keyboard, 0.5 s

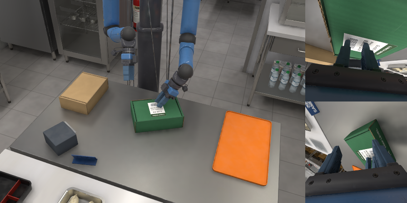R -95 904 1218, 3 82 -57, 25 54 80, 71. L 63 1015 1155, -56 82 -15, 26 0 -97, 28. Base. Camera 1111, 2 66 75, 100 -3 0

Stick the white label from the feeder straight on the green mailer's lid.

R> a12 r4 w2 i1 e2 l1 z23 L> d4 r9 w2 q1
